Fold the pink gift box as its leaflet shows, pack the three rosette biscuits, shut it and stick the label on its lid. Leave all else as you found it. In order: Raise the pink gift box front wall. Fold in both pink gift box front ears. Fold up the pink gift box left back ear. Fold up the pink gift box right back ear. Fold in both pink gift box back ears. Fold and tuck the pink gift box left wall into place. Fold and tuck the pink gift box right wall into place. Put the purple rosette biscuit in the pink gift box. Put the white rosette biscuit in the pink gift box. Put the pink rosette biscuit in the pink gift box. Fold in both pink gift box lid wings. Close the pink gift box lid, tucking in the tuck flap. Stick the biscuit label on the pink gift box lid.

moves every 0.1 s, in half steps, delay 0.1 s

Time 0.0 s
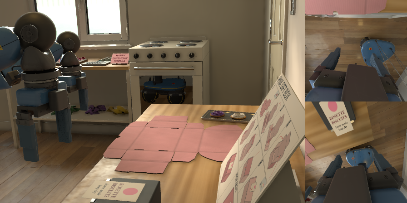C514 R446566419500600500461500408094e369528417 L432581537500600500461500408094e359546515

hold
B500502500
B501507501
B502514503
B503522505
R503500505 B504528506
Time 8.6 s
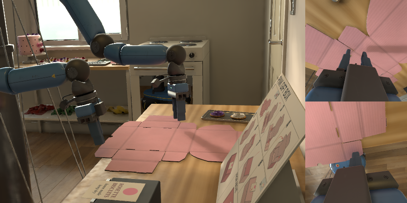C514 R454598515528596493477499403000e358543531 L518599563499599487538488408047e449532609

R481498555492500465500 L472500424487444523513
R483502557493500467500 L472502424486444521500
R486508558493498467500 L474500424486442521512
R490522557494498473500 L474500426486442521500
R496532558495500478500 L474500424486444521513
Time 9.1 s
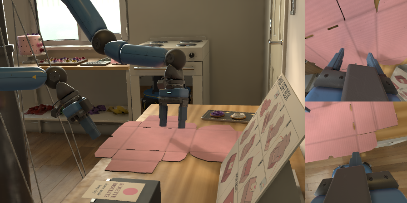C514 R450600531556582487478499403000e342536515 L511599542490595471582491444072e451528602

R502538557496500480500 L472502426486444521500
R505536552498500482500 L475500430486446519500
R503522532500500490500 L485500458490466512500
hold
hold
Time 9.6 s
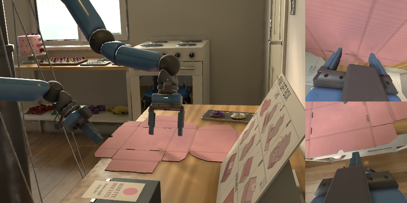C514 R450607541566574485478500403000e351537505 L506599527490591459597500478085e450528599

hold
L500500500
hold
R500502498
R498502498
hold
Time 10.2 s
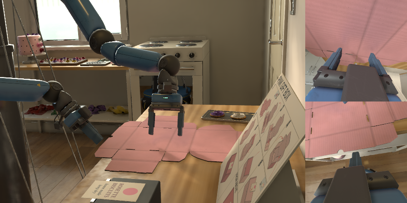C514 R450608541565574485478500403000e351537505 L506599528490591459597500477085e450528599

hold
R500500500
hold
R502508500 L500510502
R506524501 L501530504
R510530500 L501538504502498500500
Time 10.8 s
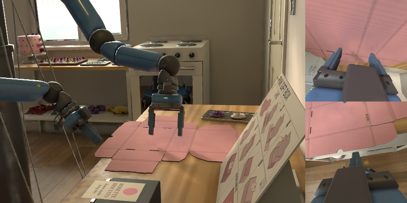C514 R450609540565574485478500403000e352538506 L506601528490591459597500477085e451527599

R516522499500500502500 L502528502
R518514496 L502520500500500500500
R520510496 L498520500
R515500495 L498524502
R511480496 L498526502
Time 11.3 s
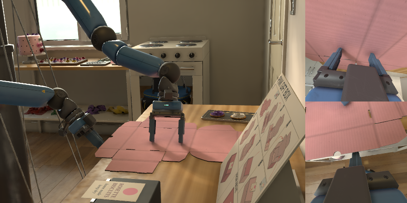C514 R454614540565574485478500403000e353539511 L506606528491591459598500478085e453524597

R509470496
R512468497
R518464496
R523462495
R531462493501500504500
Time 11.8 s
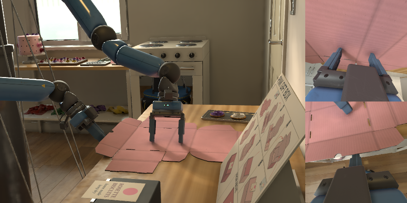C514 R456606539565575485478500403000e352539511 L506606528491591459598500478085e453524597

R539462492502500510500
R545466490503500516500
R549474490506500519500
R550484487507500523500
R554492486505500525500
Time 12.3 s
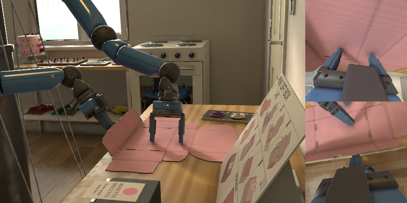C514 R465598537554583488478500403000e360543521 L506606528491591459598500478085e453524597

R553502489505500523500
R549510490505500522500
R543516489504500518500
R535520491503500514500
R525518493502500510500
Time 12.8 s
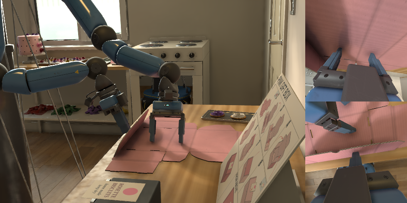C514 R476599535536593491478500402000e378546527 L506606528491591459598500478085e453524597

hold
hold
hold
hold
R502472498
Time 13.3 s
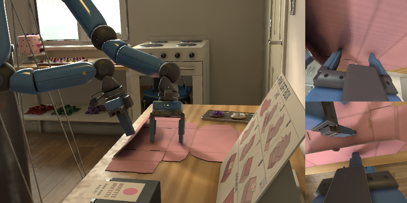C514 R477600535533594492478500402000e380546527 L506606528491591459598500478085e453524597

R493440495502504500500
R485432487508520498500
R481442477512534497500 L497520503502500500488
R482462473514540497500 L497490513
R484480475516540497500 L497454525
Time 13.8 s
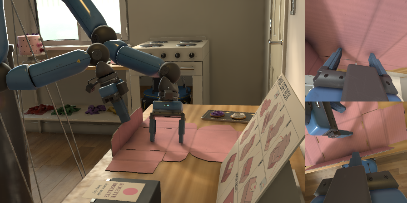C514 R473586531534594492461506408000e375546527 L506606528491591459598500478085e451527599

R485486477515540495500 L497426535503500495500
R481488477515544495500 L480434558508498488500
R479492476515546495510 L467448577511498483483
R478494472517548494507 L460458590514498481500
R477498468520552496511 L456466601518496478489
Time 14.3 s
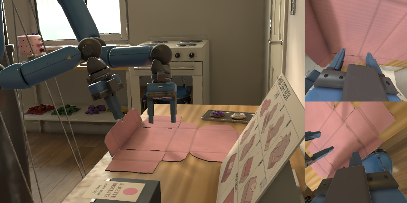C514 R469582524535593493428522434000e370545528 L502590544501594465597492479056e434539612

R479500468520554496500 L452470610519494475500
R477504468519556494514 L450470613519494475494
R474510467519556494500 L446478612519496475500
R473512467521556493522 L442490611519496475496
R473516467521556493500 L437508606518496478500
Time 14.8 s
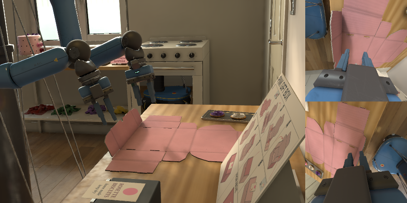C514 R462584515535593493407534485031e363544531 L488582573524595482594472481038e408546632

R473518467519554494500 L433528598516496480500
R481514477513538495500 L451528568511498485500
R492506491504516499500 L479512527
hold
hold
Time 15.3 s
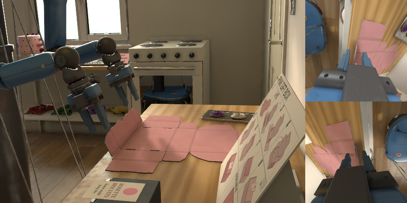C514 R457587509536593492410537521037e359543533 L476586591537593491590462480038e392544644

hold
L500500500
hold
R498498502
hold
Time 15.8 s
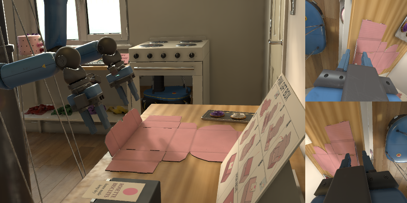C514 R457587509536593492409537521037e359543533 L476586591537593492590462479038e392544644

hold
R510522498500500500496 L510522498500500500495
R519542494502500500491 L518544496500500500491
R523548493 L520550496
R519546494500500500468 L519544494500500502462
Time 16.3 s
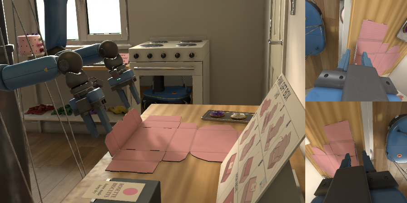C514 R460593509536593492409537521028e362543532 L478593590536593492590463479031e393544642

R511528496 L511528496
hold
hold
R500500500498496500500 L500500500502504500500
R512494499488474503500 L512496497512526497500
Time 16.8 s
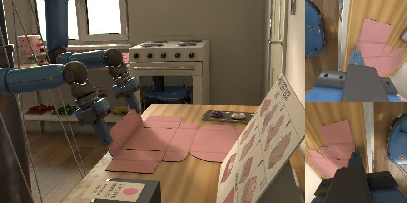C514 R462597508536593492409537520002e363544532 L481598589536593492591463479002e395544641

R524490499480448504500 L523490491522550495500
R531490502477438505500 L528488486525560495500
R532490505475438505500 L527490482525564493500
R531490510475438505500 L522490479525564493500
R529490512475436505500 L519490475527562494500
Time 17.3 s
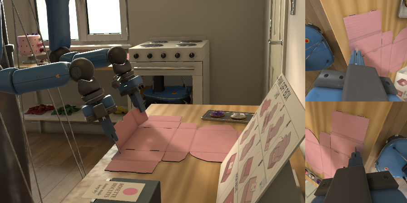C514 R469595508536593492411532467002e370545530 L486595586536593492566468432002e401545636

R526492517475436505500 L517492472525562495500
R525492521475438505500 L512494471525562493500
R521494524477438505500 L508494470525562493500
R518496527477438505500 L505496468525562495500
R514498530477438505500 L502498469525562495500
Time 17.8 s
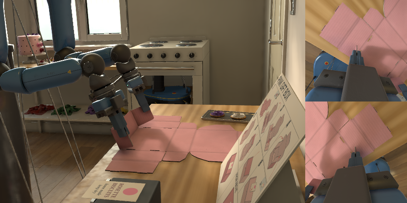C514 R475593514536593492447513416002e376545528 L490593578537593492512487402002e407546632

R511498530477438505500 L497500468523562495500
R507500531477438505500 L493502469523562493500
R505502532477438505500 L489502470525562493500
R501504533477438507500 L486504472525562495500
R496506531477438507500 L482506473523562495500
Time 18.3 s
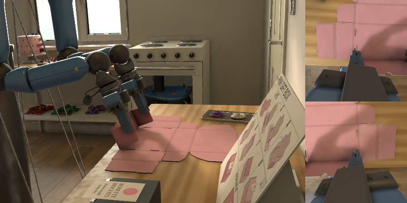C514 R478593522536593491505489401002e377546527 L489592570537593492453511412002e410546629

R492506530477438507500 L479508476523562495500
R490508529477438507500 L477508478523562493500
R485508528477438507500 L476510483523562493500
R481510525477438507500 L472510485523562495500
R480510523477438507500 L471512490523562495500
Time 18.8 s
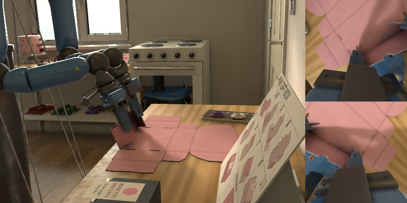C514 R475594530536593491560469426002e374545527 L482594564537593492414531459002e409546629

R479510519479442507500 L474512493522558495500
R486506511486464503500 L483508497514536497500
R495504505
hold
hold
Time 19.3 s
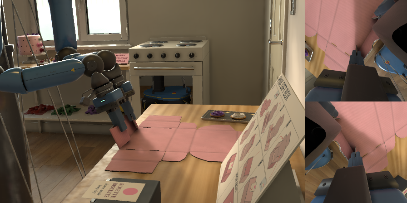C514 R471596533537592490580463453002e371545526 L478596563537592492407537492002e408546631

L500502498500504500500
hold
R507500496508512500500 L508500500492486502500
R516494488518538498500 L521494504482460504500
R522492479523558495500 L530492508475440505500
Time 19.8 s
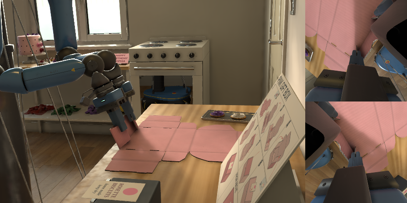C514 R472596533536593492577465447003e372545526 L479596563537593491408535486003e408546630

R519492475525566495500 L532492514475434505500
R515494474525564495500 L526494517475436507500
R513494473525562495500 L525496519475436505500
R510496469525564495500 L521496522475436505500
R505496468525564495513 L520498524475436507513
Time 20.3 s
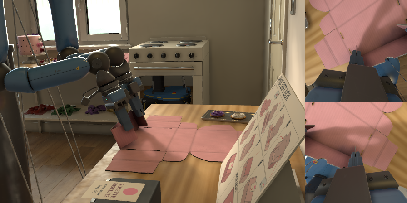C514 R477593526536593492531480407002e377545527 L486593566537592491432521429002e410545629

R502498469525562495500 L516500527477436507500
R500500469523562495540 L514502530477438505540
R497500474520552496500 L509502525480448504500
R496502480516538497500 L506500517486462503500
R499500488509522496500 L502498510492478502500
